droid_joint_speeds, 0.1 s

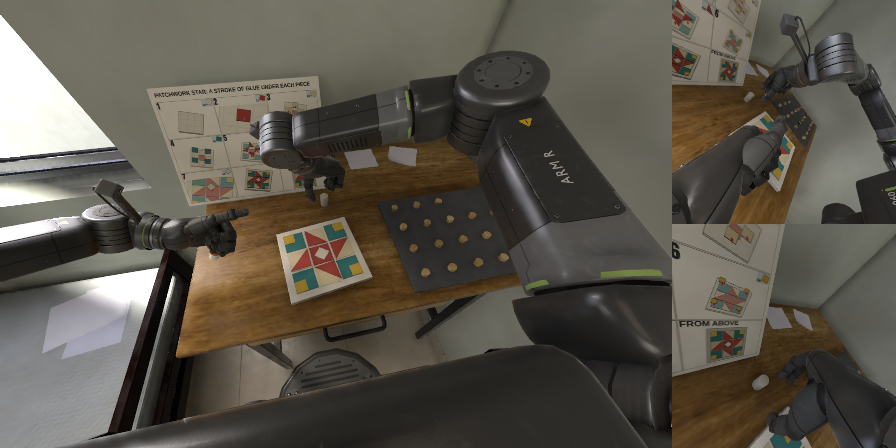R joints 103 11 -107 92 74 -99 131, 489 -50 1067, 0 2 -100, 62 -78 -2, 48, tips 15 16 124, 24 79 126, 6 79 125, -10 40 66, -21 39 59. L joints 103 64 -129 109 -2 52 160, 311 131 1109, -71 -69 -17, -71 68 21, 0, tips 54 -100 78, 23 -47 56, 6 -37 54, -12 -35 50, -28 -37 61. Torso joints 389. Base. Head -10 52. Camera 66 -11 1474, 60 -11 -79, -17 -98 0

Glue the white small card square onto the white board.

[-0.10, -0.21, -0.12, -0.61, 0.07, 0.01, -0.08, 0.54, 0.000, 0.000, 0.000, 0.000, 0.000, 0.000, 0.000, 0.000, 0.000, 0.000, 0.000, 0.000, 0.000, 0.000, 0.000, 0.04, 0.02, 0.00, 0.03, -0.01, 0.00, 0.03, 1.00, 0.000, 0.000, 0.000, 0.000, 0.000, 0.000, 0.000, 0.000, 0.000, 0.000, 0.000, 0.000, 0.000, 0.000, 0.000, -0.012, 0.000, 0.000, 0.00, 0.00, 0.00]
